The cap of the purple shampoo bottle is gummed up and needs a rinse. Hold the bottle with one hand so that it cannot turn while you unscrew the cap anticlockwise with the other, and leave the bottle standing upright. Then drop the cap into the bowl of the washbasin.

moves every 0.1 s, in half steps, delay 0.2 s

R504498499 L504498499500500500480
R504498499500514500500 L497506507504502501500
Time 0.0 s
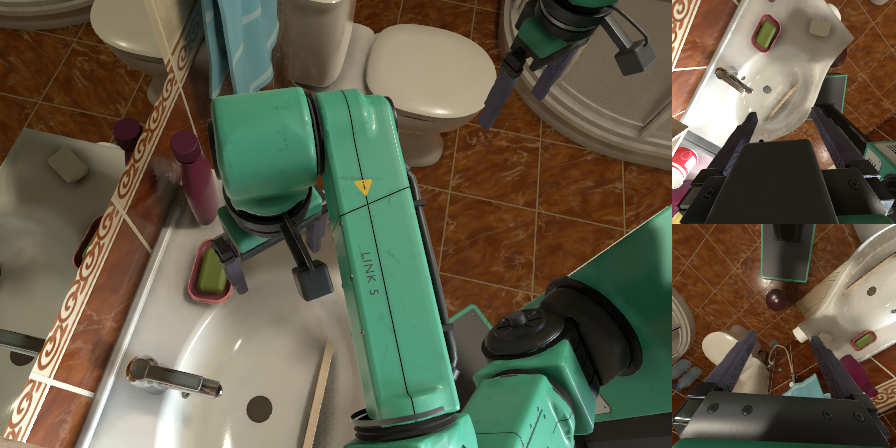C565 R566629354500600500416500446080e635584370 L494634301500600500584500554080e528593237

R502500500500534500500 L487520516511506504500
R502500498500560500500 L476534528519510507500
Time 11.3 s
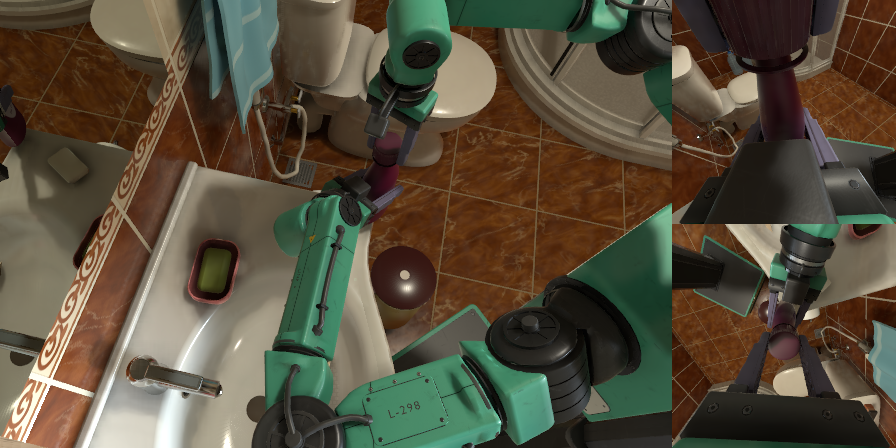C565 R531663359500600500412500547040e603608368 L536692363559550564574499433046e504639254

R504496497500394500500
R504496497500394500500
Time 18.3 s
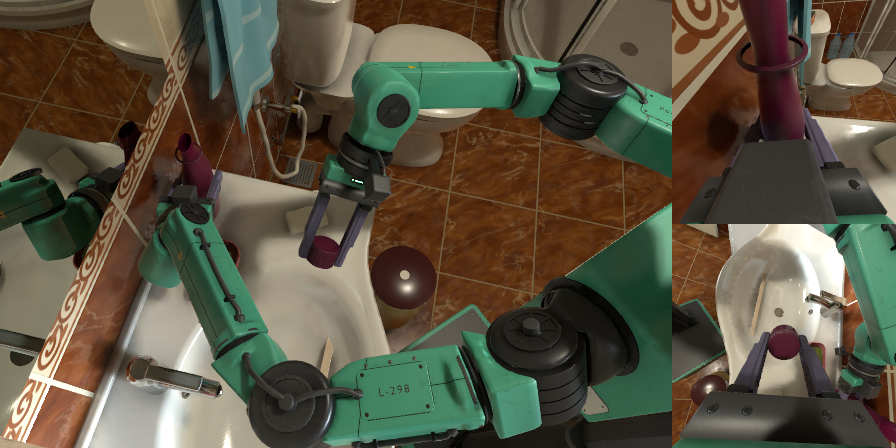C565 R507670317469578445405472514040e595635365 L455700368502550586600500498052e502645264

R487522460484526499500 L502494487
R487524458484526499500e503534493 L503484469502500502500
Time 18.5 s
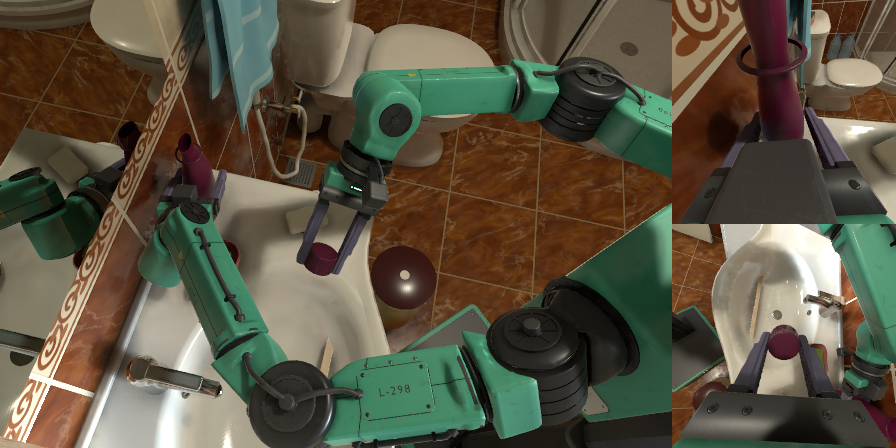C565 R505672313465575444407474524040e596638365 L455700368502550586600500498060e502645264

R489524457482528499500 L503470447
R489522457482528499500 L502458429
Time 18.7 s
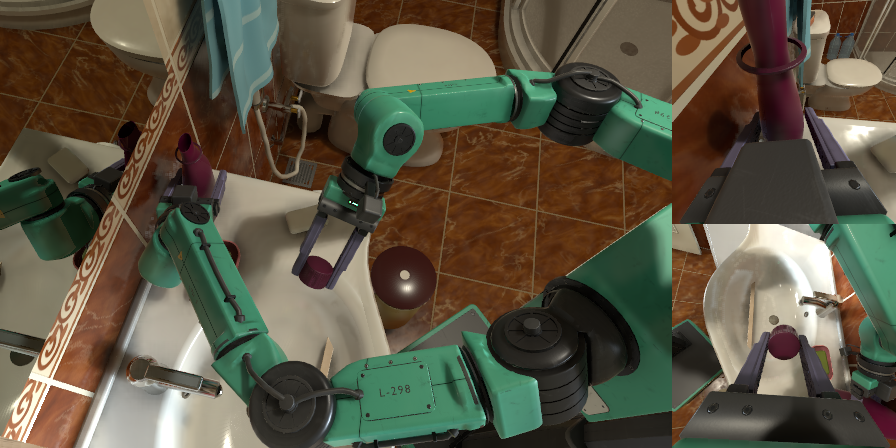C565 R503675309460572443409476535040e596642364 L455699367501550586600500499060e502643261

R487522460484528499500 L505448424
R487524460484528499500 L510438425
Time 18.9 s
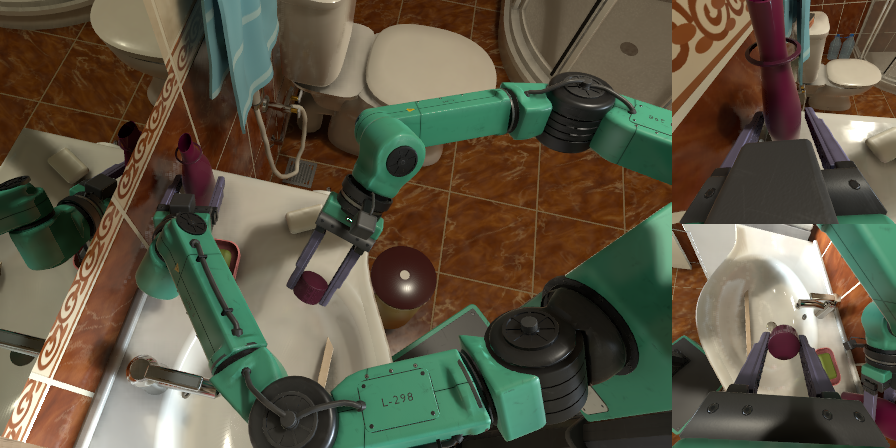C565 R501678304454568443413480546040e596645364 L455696360501549587600500499060e503639255

R487524460484528501500 L518428438
R487522462482528501500 L527416457
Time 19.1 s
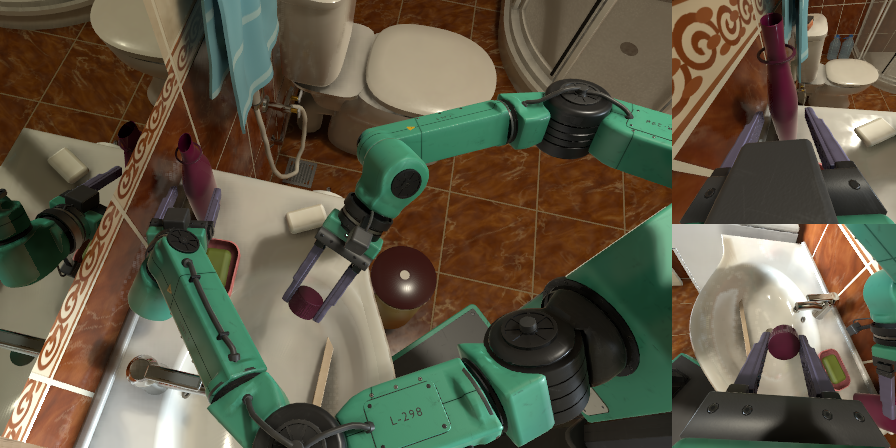C565 R500681299449565444419484556040e596647363 L455690351500549587600501499060e506633248

R488524464482528499500 L534408474
R489524461484528499500e492514477 L538406483
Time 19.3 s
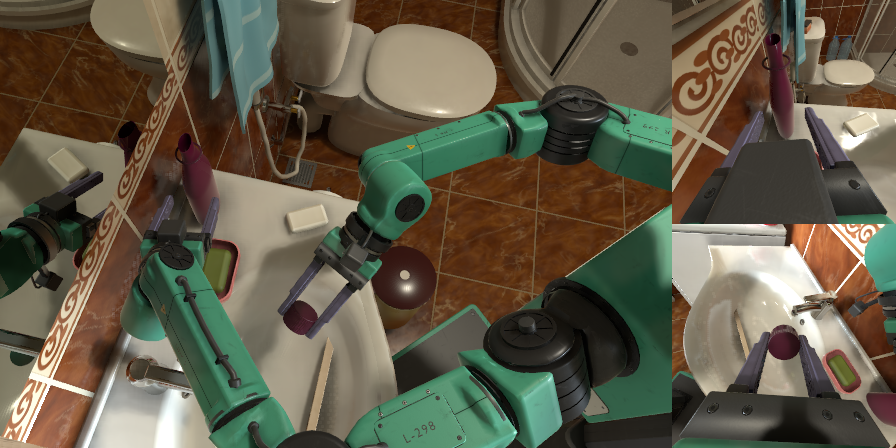C565 R498683295443561446425488565040e596649361 L457682345500550587600501499060e509627242

R490520465486526498500 L536416488
R493514473488520500500 L531430489
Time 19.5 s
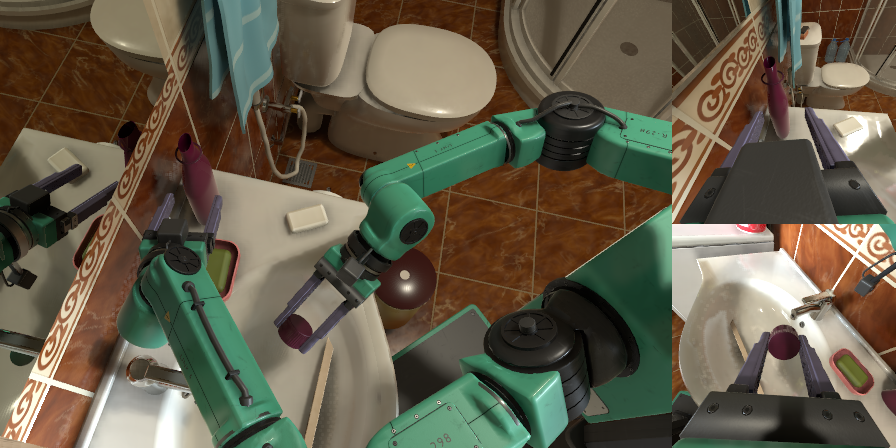C565 R496686292439559447431492572040e595649360 L460674343500550587600501499060e510624240

R495510485492512499500 L521454494
L510480498
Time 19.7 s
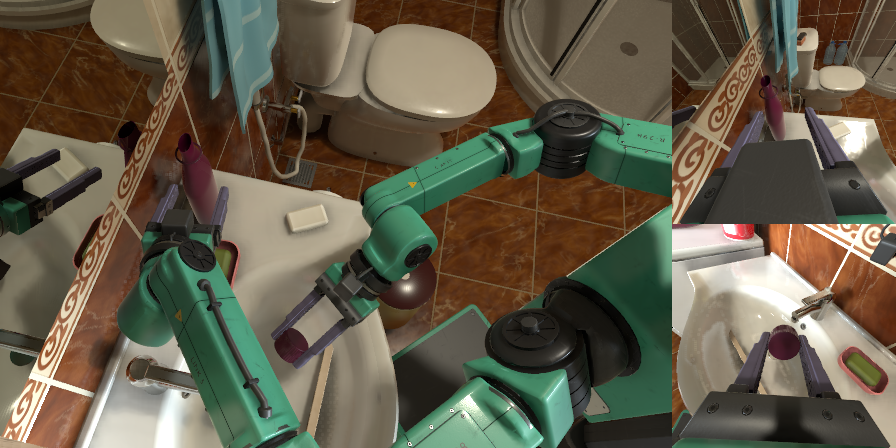C565 R495688288434556450438497579040e594650358 L464665342500550587600501499060e513620237

R502500500500502500500 L504494501
hold
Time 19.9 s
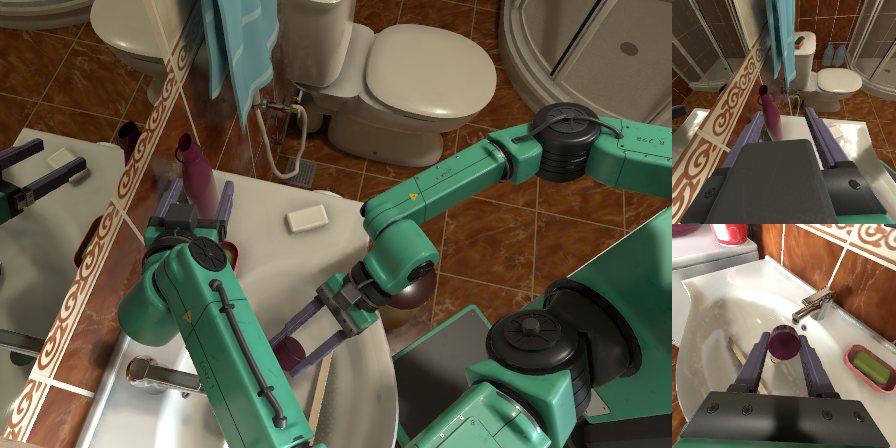C565 R494689286431554452442500582040e594651357 L466660341501550587600500499060e515617235

hold
hold
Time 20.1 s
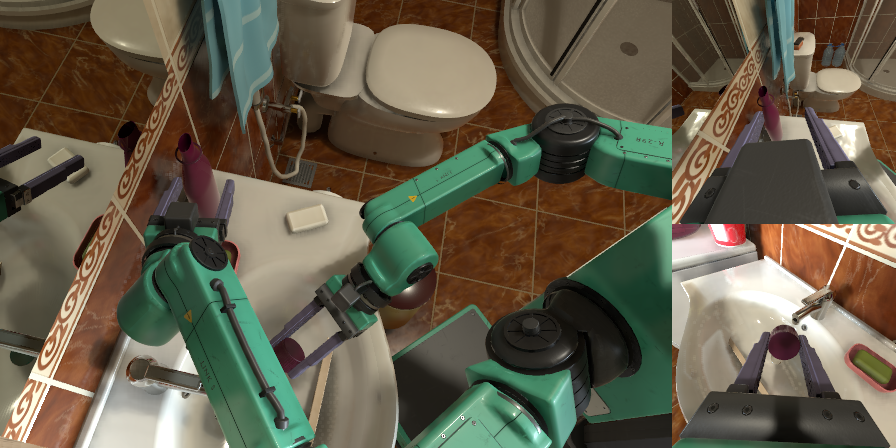C565 R494690286431554452443500582040e594650356 L466659341501550587600500499060e515617235

hold
hold
L502496500
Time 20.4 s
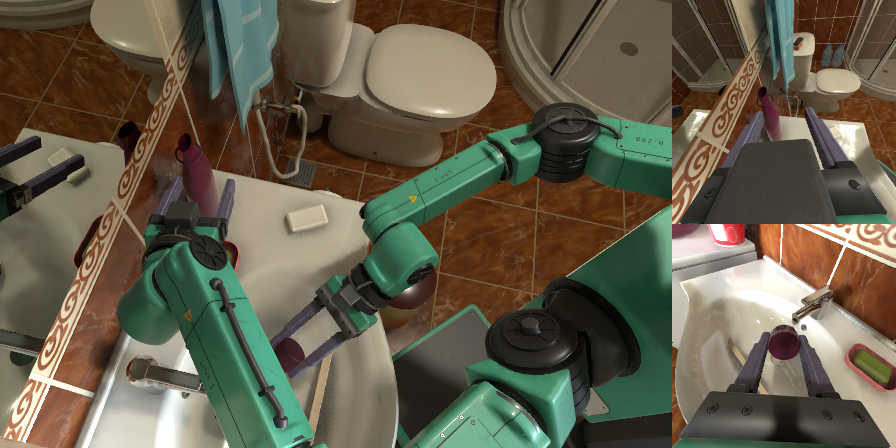C565 R494690286431554452443500582040e594650357 L466659341501549587600500498060e515617235

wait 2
L504498499
hold
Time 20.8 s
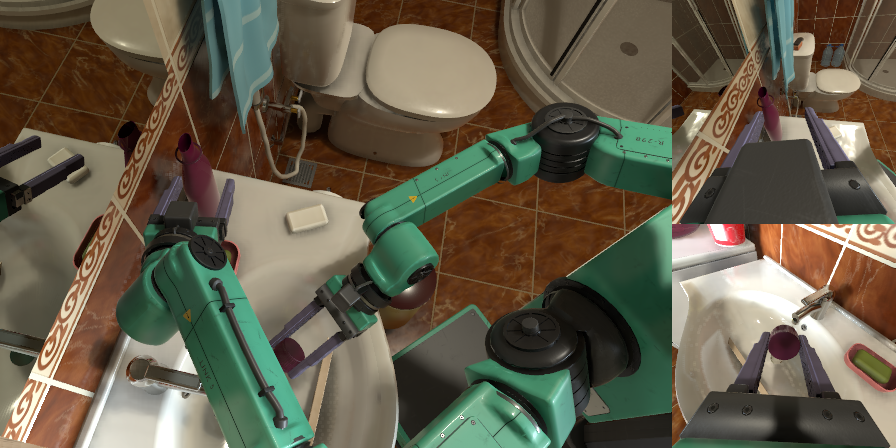C565 R494690286431554452443500582040e594650357 L466659341501549587600500498060e515618235

hold
R504506499e500508498 L504504499e498514500
R504518499e500522498 L504518499e498528500
R502532500e500534498 L502532500e498536502
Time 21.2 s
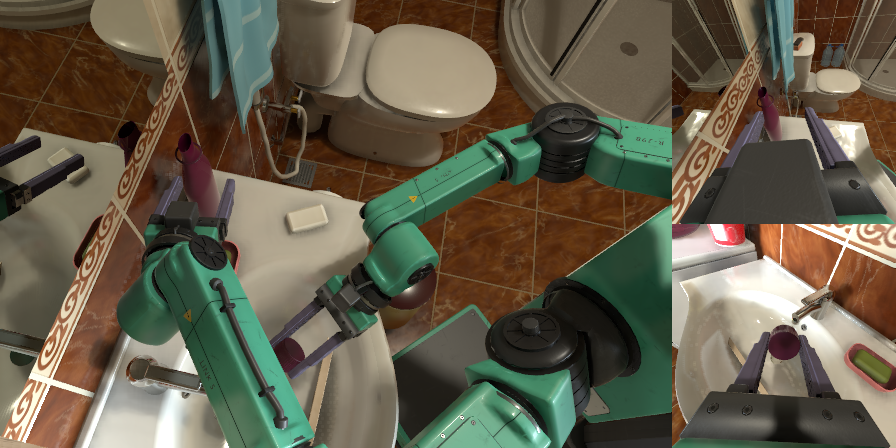C565 R494690286431554452443500582040e594650357 L466659341501549587600500498060e515617235

R502542500e499542496 L502542500e496542503
R502546500e499544496 L502546500e496542503
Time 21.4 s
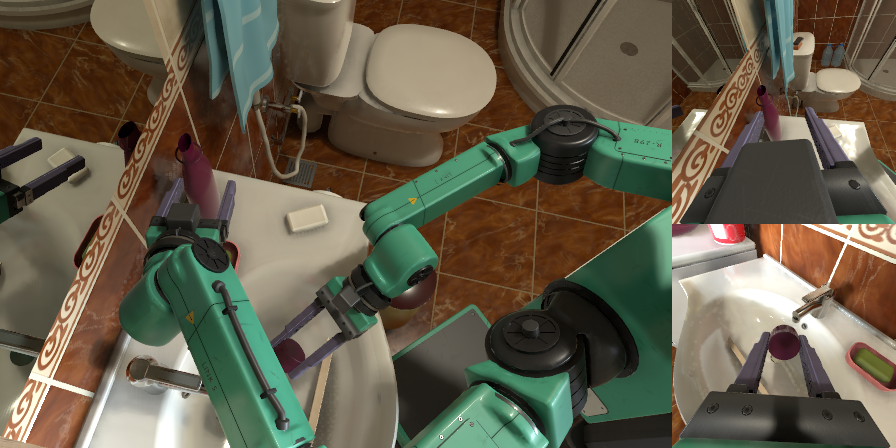C565 R494692286431554452443500582040e594652357 L466661341501549587600500498060e515620235

R504544499e499544496 L504542499e498542502
R504538497e499542496 L504538497e498542502
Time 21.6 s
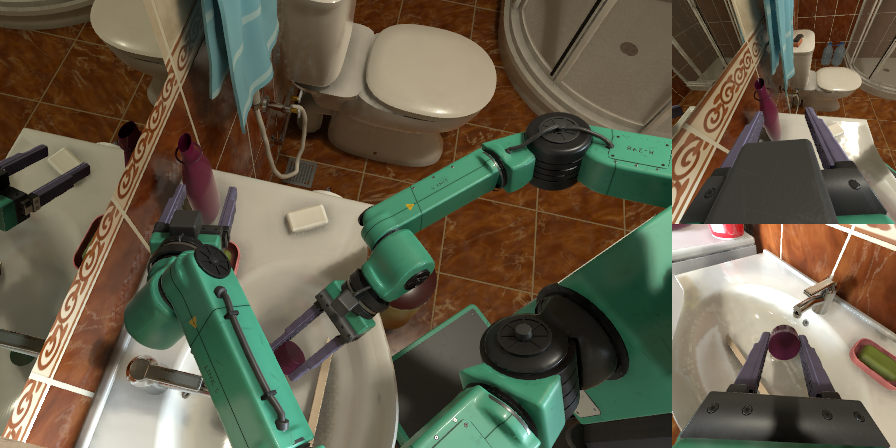C565 R494697286431554452443500582040e594657356 L466666341501549587600500498060e515625235

R504536499e500540498 L504536497e498540502
R504536499e500540498 L502536500e498540502
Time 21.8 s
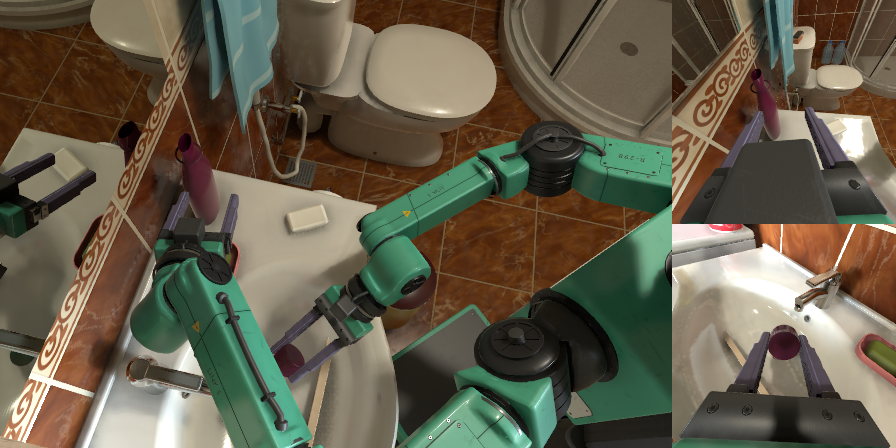C565 R494702286431554452443500582040e594662356 L466672341501549587600500498060e515629235

R502536500e500540498 L502536500e496542503
R502538500e497540496 L504538499e498542502
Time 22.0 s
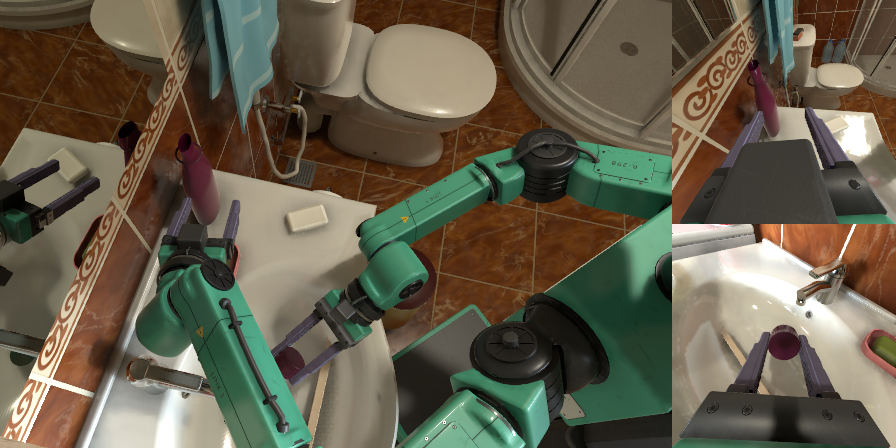C565 R494707286431554452443500582040e594666356 L466676341501549587600500498060e515633235

R504538499e498540498 L504538499e498542502
R504538499e500542498 L504538499e498544502
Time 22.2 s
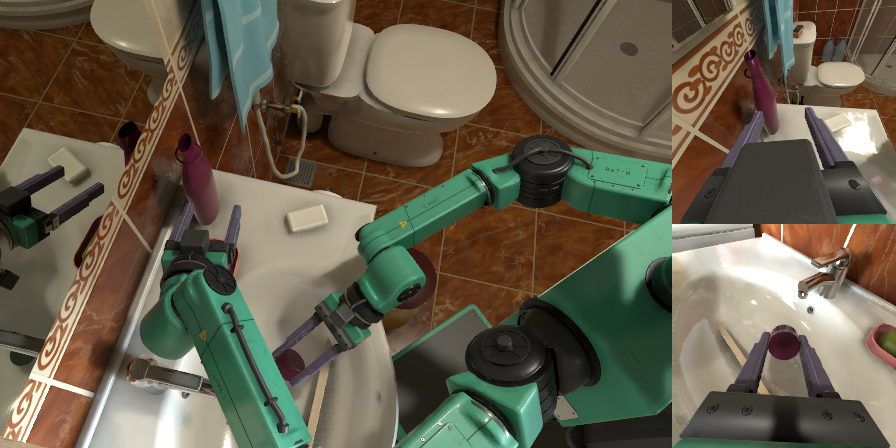C565 R494712286431554452443500582040e594673356 L466681341501549587600500498060e515640235

R502536500e500540498 L502536500e498542502
R502528500e498536498 L502528500e498540502
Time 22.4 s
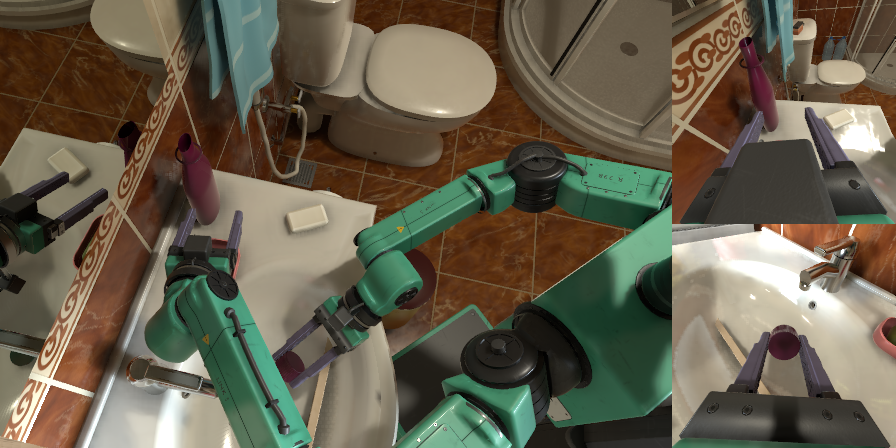C565 R494717286431554452443500582040e594677356 L466686341501549587600500498060e515645235

R502516500e498524500 L502516500e500530500
L504502499
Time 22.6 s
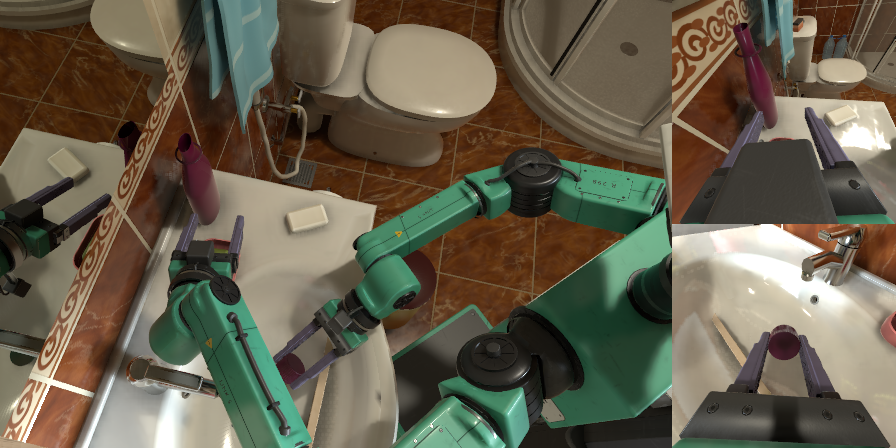C565 R494720286431554452443500582040e594680356 L466689341501549587600500498060e515647235

hold
hold
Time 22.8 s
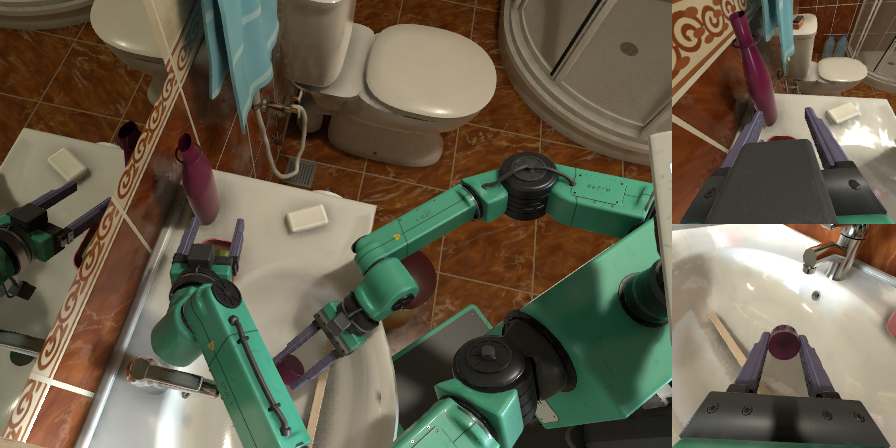C565 R494722286431554452443500582040e594683357 L466691341501549587600500498060e515651235

hold
hold
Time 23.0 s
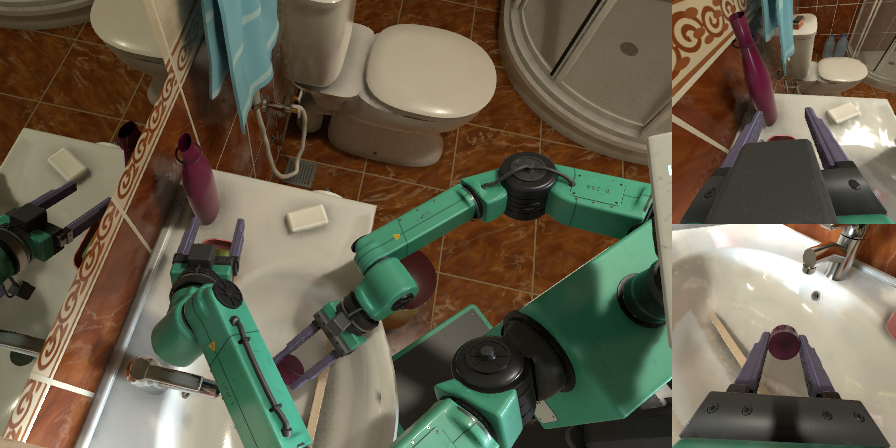C565 R494722286431554452443500582040e594682357 L466691341501549587600500498060e515650235

R504498499500500500523
hold
hold
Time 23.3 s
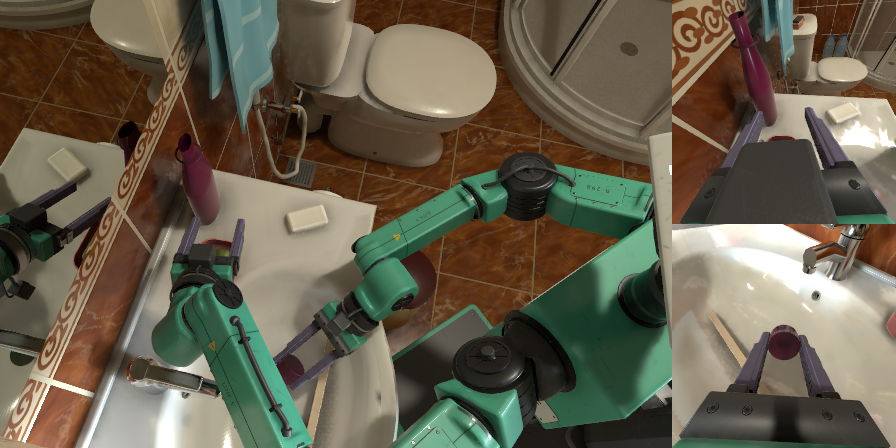C565 R494722286431554452443500582040e594682356 L466691341501549587600500498060e515650235

hold
hold
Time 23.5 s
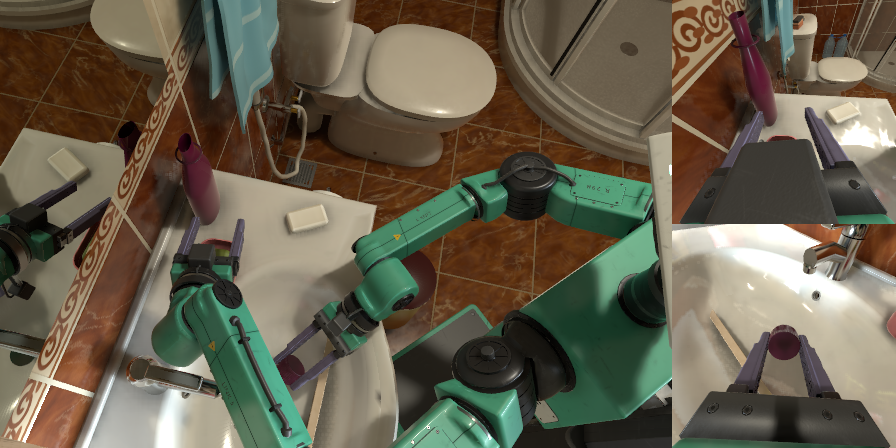C565 R494722286431554452443500582049e594682357 L466691341501549587600500498060e515651235

hold
hold
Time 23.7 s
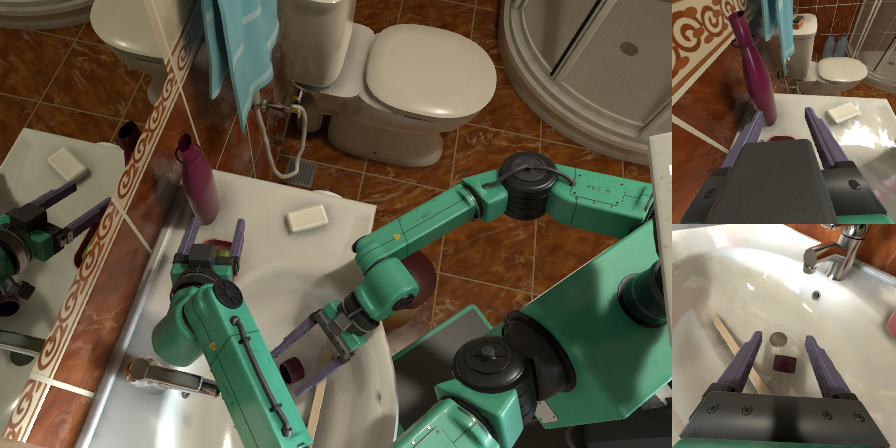C565 R494722286431555452443500582063e594682357 L466691341501549587600500498060e515651235

hold
hold
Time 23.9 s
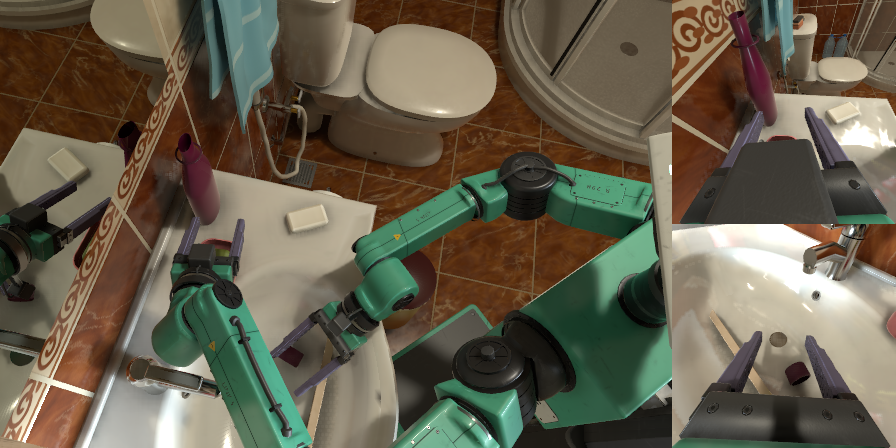C565 R494722286431555452443500582063e594682357 L466691341501549587600500498060e515651235

hold
R507488503
